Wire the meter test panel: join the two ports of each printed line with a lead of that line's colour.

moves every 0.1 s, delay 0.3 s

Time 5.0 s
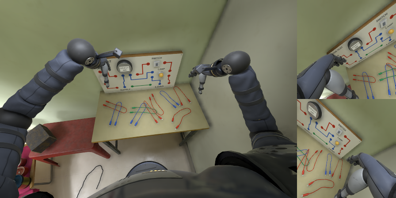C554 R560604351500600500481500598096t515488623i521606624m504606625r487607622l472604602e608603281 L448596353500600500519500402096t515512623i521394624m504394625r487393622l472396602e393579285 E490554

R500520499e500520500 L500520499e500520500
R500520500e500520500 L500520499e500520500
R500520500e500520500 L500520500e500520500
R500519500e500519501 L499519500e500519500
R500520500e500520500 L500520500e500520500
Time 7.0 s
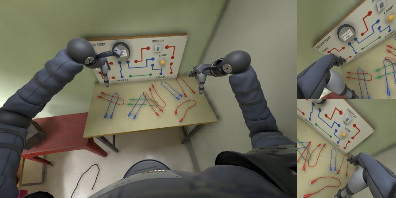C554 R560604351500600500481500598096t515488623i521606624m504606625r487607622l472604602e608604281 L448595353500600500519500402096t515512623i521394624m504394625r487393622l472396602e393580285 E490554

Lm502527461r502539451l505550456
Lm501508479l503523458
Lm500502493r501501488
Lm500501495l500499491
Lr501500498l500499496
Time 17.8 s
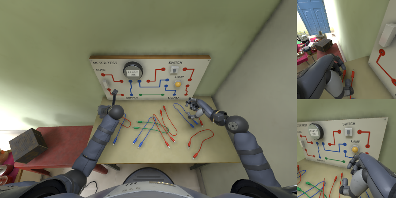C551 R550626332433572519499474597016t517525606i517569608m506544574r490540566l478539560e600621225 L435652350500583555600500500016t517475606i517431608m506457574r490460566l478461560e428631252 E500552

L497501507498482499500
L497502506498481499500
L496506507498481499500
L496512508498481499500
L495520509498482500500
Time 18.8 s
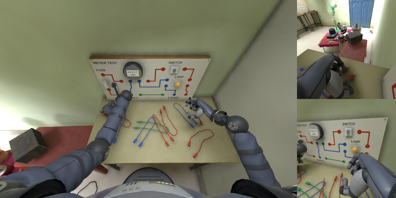C551 R549626332433572519499474597016t517525606i517569608m506544574r490540566l478539560e600621225 L428665358467587537575500566016t517475606i517431608m506457574r490460566l478461560e447623278 E500552

hold
hold
L500503500t500496500i500504500
L501507499500499499500t500495500i500505500
L502511499500498499500
L502513500i501505500e500498504
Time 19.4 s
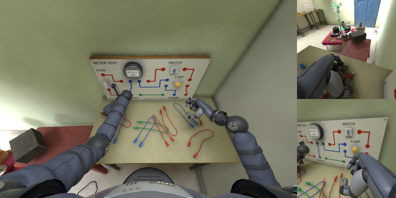C551 R550626332433572519499474597016t517525606i517569608m506544574r490540566l478539560e600621225 L428668358466587535571500570016t517475606i517431608m506457574r490460566l478461560e446620282 E500552

L502512500i501505500e497498504
L500509500t501499500i501505500e497498504
L500505500t500498500i500505500e499498502
Lt500497500i500505500e499500501
Lt500496500i500505500
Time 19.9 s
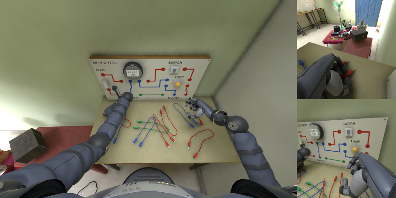C551 R549626332433572519499474597016t517525606i517569608m506544574r490540566l478539560e600621225 L428673358466587534570500571008t517470606i518437608m506457574r490460566l478461560e447620284 E500552

Lt500501500i500501500
Lt501498498i501503498m500500499r500500499l501500499
Lt501495497i501505496m500500497r500500497l501500497
Li501504497
Li501506498m500500497r500500497l501500497
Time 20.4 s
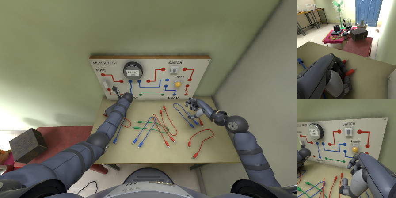C551 R549626332433572519499474597016t517525606i517569608m506544574r490540566l478539560e600621225 L429675358466588534570500571002t517467607i518443608m506457574r490460566l478461560e446619284 E500552

Lt500497499i501504498m500500497r500500497l501500497
Lt499498500i500504499m500500497
Lm500500497r500500497l500500498
L500499500m500500497r500499498l500499498
L500498500t500498499i501504498
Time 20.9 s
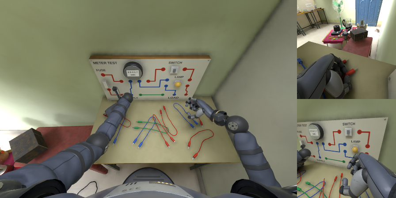C551 R550626332433572519499474597016t517525606i517569608m506544574r490540566l478539560e600621225 L429675358466588534570500571001t518466606i519443608m506457570r490460562l479461556e446619284 E500552

L500493500501500499500
L500485500502502498500m500499499r499499499l500499499
L502479500503504496500
L504475500506507493500
L507476502508509490500
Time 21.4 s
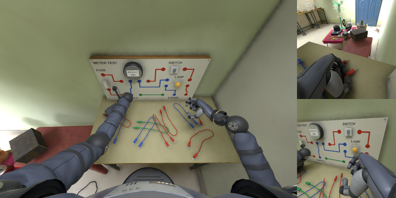C551 R550626332433572519499474597016t517525606i517569608m506544574r490540566l478539560e600621225 L429674358466588534570500571001t517466607i519443608m506457566r490460559l479460553e446620284 E500552

L510482503509510489500r500499500
L513488503509510488500
L513491503509511488500
L512493503509512488500
L512494503509512489500
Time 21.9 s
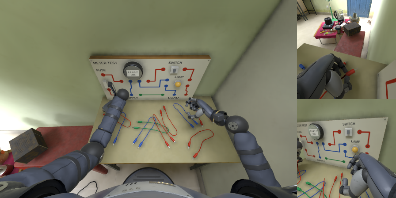C551 R550626332433572519499474597016t517525606i517569608m506544574r490540566l478539560e600621225 L432663359482587546577483562002t517466607i519443608m506456565r490459558l478459553e441625275 E500552

L514497503507514491500e489505486
L516500504505516494500e480502491
L517503506504517496500e475498498
L517505510503516497500e476494504
L513505516501514498500t501497498e484492511
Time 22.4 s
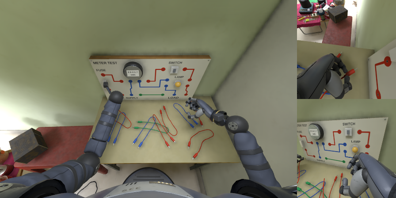C551 R550626332433572519499474597016t517525606i517569608m506544574r490540566l478539560e600621225 L441658362515578561582456536002t517466607i519443608m506456565r490458558l478459552e437629266 E500552

L509503523501511498500t501496497i501505497m500500499r500499499l500500499e494492517
L505502523501507499500t501495497i501506497m500500498r500499498e500493517
L503501517500504500500i501507496
L501500510500502500500t500496498i501506497
Lt500498499i501503498
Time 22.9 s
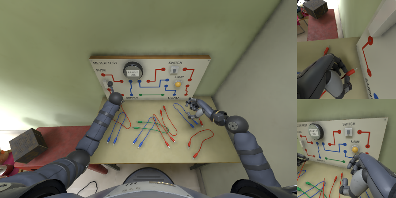C551 R550626332433572519499474597016t517525606i517569608m506544574r490540566l478539560e600621225 L450660369535573558586450511001t518466606i519443608m506456565r490458558l478459552e428626270 E500552

L500500500
Lm500500501r500500501
Li500504498l501500501
hold
R502502502
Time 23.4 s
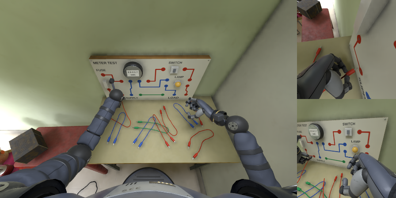C551 R550626332433572519499474597016t517525606i517569608m506544574r490540566l478539560e600621225 L450660374537573557586450508001t518466606i519443608m506456563r490457556l478459551e429624273 E500552

R506505505
R511511511
R517518518
R521521522
R523522523
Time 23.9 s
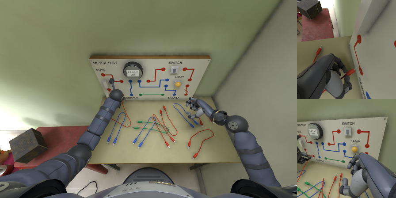C551 R551627333433572519499474597016t517525606i517569608m506544574r490540566l478539560e601620226 L450660374537573557586450508001t518466606i518443608m506456564r490457558l479459552e429624273 E500552

R523522522
R521521521
R517517517
R511511511
R505506505
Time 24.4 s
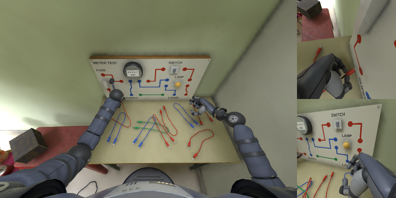C551 R561638345433572518499474597016t517525606i517569608m506544574r490540566l478539560e603620234 L450660374537573557586450508001t518466606i518443608m506456564r490457558l479459552e429624273 E500552

hold
hold
L500500499500504500500
L501500499499508500500
L501501498499511500500
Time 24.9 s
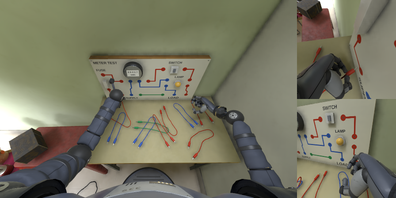C551 R567644350433572519499474597016t517525606i517569608m506544574r490540566l478539560e602620239 L450660374537573557586450508001t518466606i518443608m506456564r490457558l479459552e429624273 E500552

L502501499499513499500
L501501501499511499500
L500499505500507500500
L500499507
L500500507
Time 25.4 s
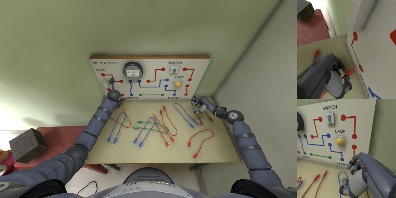C551 R567644350433572519499474597016t517525606i517569608m506544574r490540566l478539560e602620239 L451661373546574549586450495001t518466606i518443608m506456564r490457558l479459552e425624272 E500552

L499500506
L498499505
L497499504
L498499503m500500501
Li501505497
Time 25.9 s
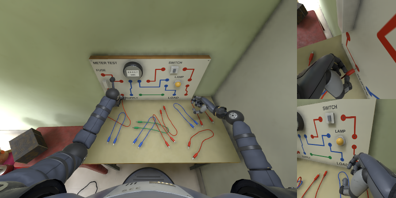C551 R567644350433572519499474597016t517525606i517569608m506544574r490540566l478539560e602620239 L451661376549574546586450490001t518466606i518443608m506456564r490457558l479459552e425622275 E500552

L499499502t501497498i501506497m500500499r500500499l500500499
Lt501496498i501507497
Lt501495498i501507496m500499498
Lt501494497i501508495r500499499l500499499
L500500502t502491496i502510494
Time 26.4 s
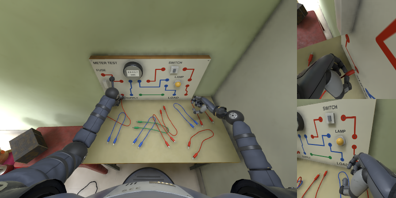C551 R567644350433572519499474597016t517525606i517569608m506544574r490540566l478539560e602620239 L451660377549574546586450490001t517466606i518443608m506456565r490457558l479459552e425622276 E500552

L500500504t502488494i503513492
L501499505
L501499506t503487494i503514492
L501499506
L501498507500500500500
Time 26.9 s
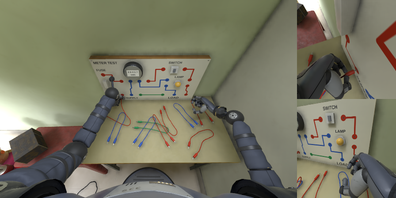C551 R567644350433572519499474597016t517525606i517569608m506544574r490540566l478539560e602620239 L450661377549574547586450490001t516465606i518444608m506455563r490457556l478458551e425622276 E500552

L501497508
L501498508
L501498508
hold
hold
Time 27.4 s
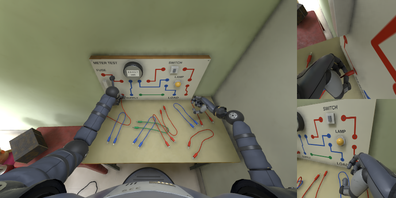C551 R567643350433572519499474597016t517525606i517569608m506544574r490540566l478539560e602620239 L450661379548574546586450491001t516465605i518444608m506455563r490457556l478458551e426621278 E500552

L500499502
L500500499
hold
hold
hold
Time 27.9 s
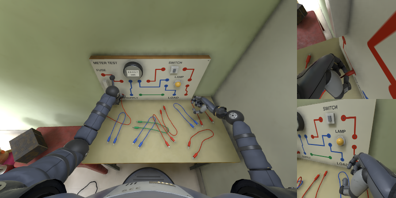C551 R567644350433572519499474597016t517525606i517569608m506544574r490540566l478539560e602620239 L450660380548574546586450491001t516465606i518444608m506455563r490457556l478458551e426621278 E500552

Lt502493497i502508496
Lt500500499i500501500
Lt500502500i500499500
Lt500503501i499497500
Lt500504500i499496499
Lt500507499i499490499m500501503r500501502l500501501
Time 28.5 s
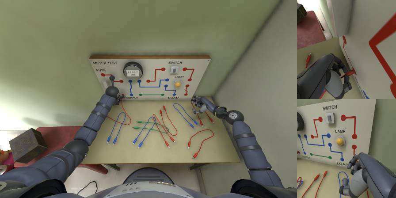C551 R567644350433572519499474597016t517525606i517569608m506544574r490540566l478539560e602620239 L450660379548574546586450490002t517466606i519443609m506455563r490457556l478458551e425621277 E500552

Lt500509501i499489499m500501506r500502506l501503503
Lt500505501i499492500r500501504l500501504
Lm500500506r500503504l500501503
Lm500500505r500502504l500501506
L499499499m500501505r500501505
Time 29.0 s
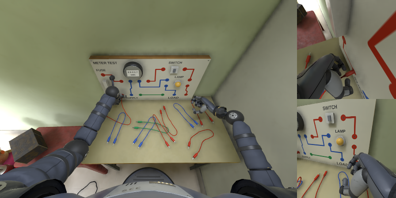C551 R567644350433572519499474597016t517525606i517569608m506544574r490540566l478539560e602620239 L450660379549574546586450490016t516475606i517432608m506456567r490458560l478460553e425621277 E500552

L498498497i500501500
L496495495e492500497
L494491492
L493488487
L491485481
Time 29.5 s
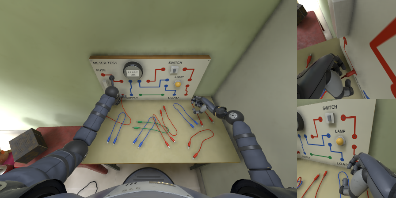C551 R567644350433572519499474597016t517525606i517569608m506544574r490540566l478539560e602620239 L450660379548574546586450490017t517476607i517431608m506457574r490460565l478461559e425621277 E500552

L492485476500498501500
L496487472500495503500
L503491471499492505500
R501500500 L510495472498488507500e510506491
L516497473498485508500e517506496
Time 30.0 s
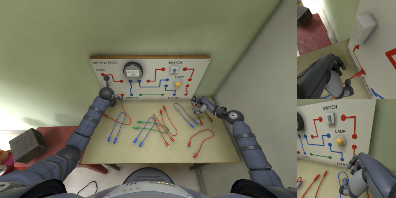C551 R567644350433572519499474597016t517525606i517569608m506544574r490540566l478539560e602620239 L446653370547575547586451491016t517476607i517431608m506457574r490460566l478461559e419623271 E500552

L518498473498484509500
L517499474498483510500
L514501476498483510500
L504505481497483509500
L490510489496483509500
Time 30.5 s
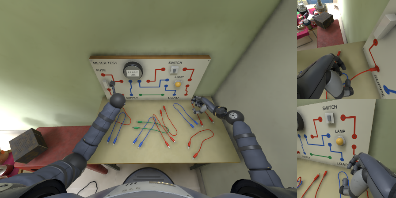C551 R567644350433572519499474597016t517525606i517569608m506544574r490540566l478539560e602620239 L451651354522581554592464516016t517476607i517431608m506457574r490460566l478461559e425627266 E500552

L476514497495484509500e511500503
L465517502495484508500e509500504
L460517504494484507500e507498506
L459513505494485507500e505496510
L463513505495486507500e503495512
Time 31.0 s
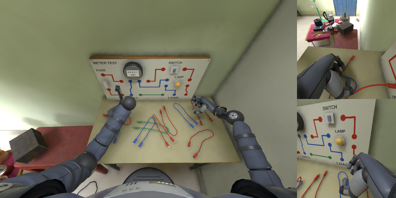C551 R567644350433572519499474597016t517525606i517569608m506544574r490540566l478539560e602620239 L445655347491586550587482546016t517476607i517431608m506457574r490460566l478461559e435628266 E500552

L470519504496487506500
L479520503497490505500
L487515501498494503500
L493509500499497502500
hold
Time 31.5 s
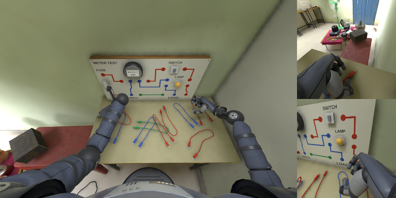C551 R567644350433572519499474597016t517525606i517569608m506544574r490540566l478539560e602620239 L425665348469588536572497569016t517476607i517431608m506457574r490460566l478461559e438626272 E500552

hold
hold
L500504500t501495500i501505500
L499508500
L500512500i501505500
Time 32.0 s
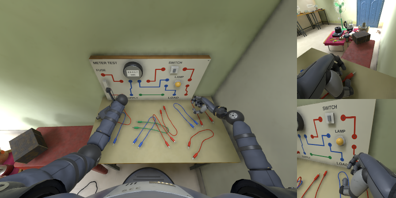C551 R567644350433572519499474597016t517525606i517569608m506544574r490540566l478539560e602620239 L422668349465587534570500572016t517476607i517431608m506457574r490460566l478461559e438625274 E500552

L500515500500501499500i500505500
L500513500t500498500i500505500
L500509500i500505500
L501504501t500497500i501506500
Lt500497500i501505500
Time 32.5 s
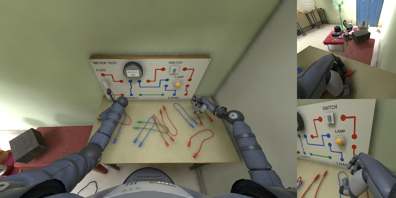C551 R567644350433572519499474597016t517525606i517569608m506544574r490540566l478539560e602620239 L422674349466588534570500571008t517470607i518438608m506457574r490460566l478461559e439625274 E500552

L500503500500500500500i500501500
Lt500498498i500502498
Lt500495497i500505497m500500497r500500497l501499498
Lt500493496i501507496
Lm500500497r500500497l501499497
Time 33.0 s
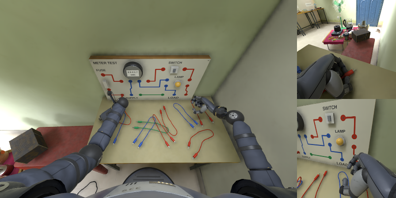C551 R567644350433572519499474597016t517525606i517569608m506544574r490540566l478539560e602620239 L422675349466587535570499571003t518468607i519443608m506457574r490460566l478461559e440625274 E500552

Lt501494498i502508497m500500497r500500497
L500501500i501508497m500500497r500500497l500500498
L500500500m500500497r500500497l500500498
L500498500
L500492500501501501500m500500497r500500497l500499498
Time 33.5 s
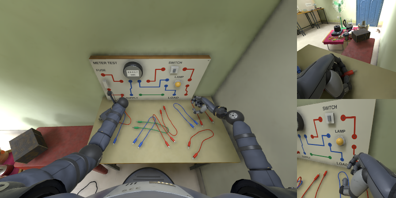C551 R567644350433572519499474597016t517525606i517569608m506544574r490540566l478539560e602620239 L422675349466587534570499571001t517466605i519443607m506457570r490460562l479460556e440625274 E500552

L500485501503503502500t501496498i501506497m500500497l500499498
L501477502505505504500t501499499i501504498m500500497r500499498l500499498
L501472503508507505500m500499498
L501474505510509506500m500499500r499498500e486503489
L503479508511510508500e486502490
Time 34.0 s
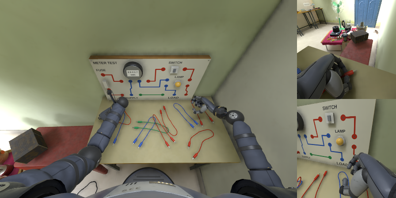C551 R567644350433572519499474597016t517525606i517569608m506544574r490540566l478539560e602620239 L423670349465586538572499569001t518466606i518444608m507457565r490460558l479459553e439626273 E500552

L503483509512511509500
L504485509512512509500
L504486508511512508500
L503487508509512506500
L503487508503513503500
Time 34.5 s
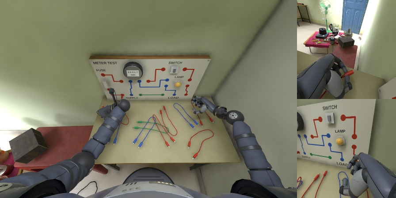C551 R567644350433572519499474597016t517525606i517569608m506544574r490540566l478539560e602620239 L424659353463573557583497556001t518466606i519443608m507456565r490458558l478459552e433628267 E500552

L503488508496513501500e494501495
L503489509491513499500e497500498
L503488510489513497500
L503488513488513497500
L503490516489512497500
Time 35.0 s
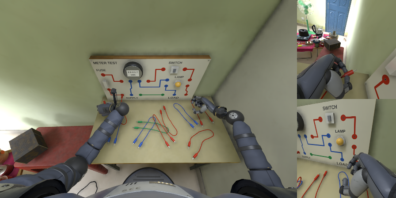C551 R567644350433572519499474597016t517525606i517569608m506544574r490540566l478539560e602620239 L426651359475566571595501533001t518466606i519443608m507456565r490458558l478459552e427628263 E500552

L503493522491510497500
L501495527492507498500
L501496523495505499500i501505497
L501498516497504499500
L500499507
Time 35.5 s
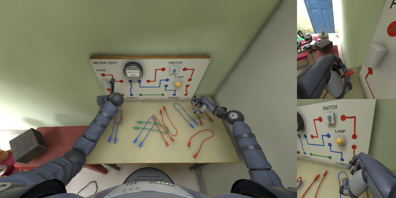C551 R567644350433572519499474597016t517525606i517569608m506544574r490540566l478539560e602620239 L428646366492579561599500513001t518466606i519443608m507456565r490458558l478459552e424625269 E500552

L500499502
hold
L500500500
hold
hold
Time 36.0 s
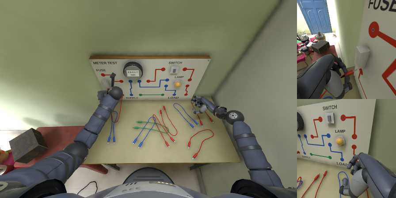C551 R567644350433572519499474597016t517525606i517569608m506544574r490540566l478539560e602620239 L429646374496582557600499507001t518466606i519443608m507456565r490458558l478459552e425622275 E500552

L499500500497503500500
L499501500494506500500
L498501502493509500500
L498501503492509500500e490494505
L499500506495506500500
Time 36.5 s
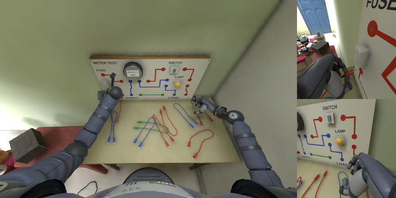C551 R567644350433572519499474597016t517525606i517569608m506544574r490540566l478539560e602620239 L429646374498584555600500504001t518466606i519443608m507456565r490458558l478459552e425622275 E500552

L500500508498503500500
R500500500 L501500507
L500499506
L500499505
L500498504
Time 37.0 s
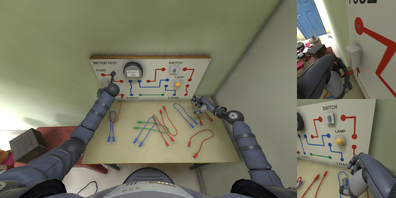C551 R567644350433572519499474597016t517525606i517569608m506544574r490540566l478539560e602620239 L428646376504588547600499493001t518466606i519443608m507456565r490458558l478459552e422620278 E500552

hold
Lt501498499i501506496m500500499r500500499
Lt501497499i501507496l500500499
L500500502t501496499r500499498
Lt501493497i502509494r500499499
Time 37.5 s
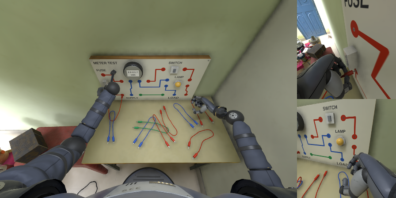C551 R567644350433572519499474597016t517525606i517569608m506544574r490540566l478539560e602620239 L428646378504588547600499493001t518466606i519443608m507456565r490458558l478459552e423619280 E500552

L500500503t502489495i503513492
L500500504t502488494m500499499
L501499506t503487494i503515491
L501499507500500500500
L501499507r500500499
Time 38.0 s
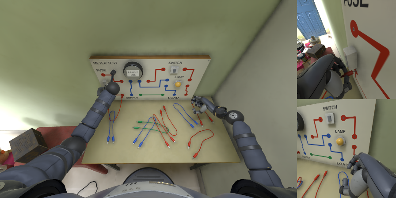C551 R567644350433572519499474597016t517525606i517569608m506544574r490540566l478539560e602620239 L428646378504588546600499493001t517466606i519444608m507456564r490457556l478459551e423619280 E500552

L502499507
L502499508
L502499508
L502499508
hold
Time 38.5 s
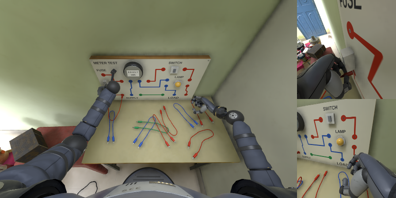C551 R567644350433572519499474597016t517525606i517569608m506544574r490540566l478539560e602620239 L428646380503589546600499494001t517465605i519444608m507455563r490457556l478459551e424618282 E500552

hold
hold
hold
L500500502
L500500500
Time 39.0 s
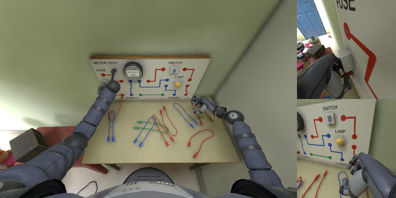C551 R567644350433572519499474597016t517525606i517569608m506544574r490540566l478539560e602620239 L428646381503589546600499494001t516465606i518444608m507455563r490457556l478459551e424618283 E500552

L500500499
hold
hold
hold
R498501500499502499500 Lt502491496i502512492
R495502500498505497500 Lt501496499i501505498
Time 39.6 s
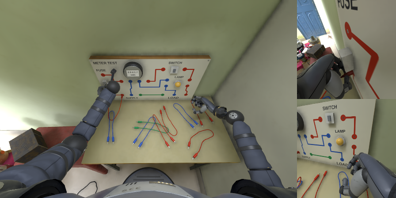C551 R567644350433572519499474597016t517525606i517569608m506544574r490540566l478539560e602620239 L428646380504588546600499494001t517465606i519444608m507455563r490457556l478459551e424618281 E500552

R490504500496508494500 L500497500t500501500i499500500
R487504502495511492500 L500494499t499502500i497499499
R485504502495514491500 L499491494t499503500i499497499
R483505501494515490500 L499488488t499505500i499496499
R484505501494515489500 L499484482t499509501i498488500m500501505r500502503l501502502
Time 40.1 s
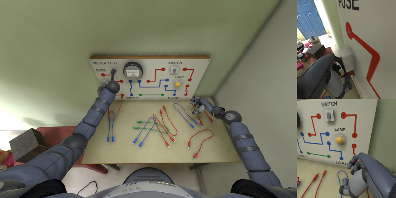C551 R565645350436574520503476597016t517525606i517569608m506544574r490540566l478539560e601621238 L428646380504588546600499494002t518466606i520443609m507455563r490457556l478459551e424618282 E500552

R484504502494515489500 L499482478500501500500t500506501i499490500m500502507r500502506l501502505e488503489
R484505502494515490500 L501483476501504500500t500503500m500502507r500501505l501502505e484504485
R484505502493515490500e462511511 L502485476501508500500m500500506r500500503
R484505502493515489500e476506515 L504488479501513499500m500500504r500500502l500500502
R484505502494515489500e487502519 L507491482502517499500m500500503r500500502l500500502
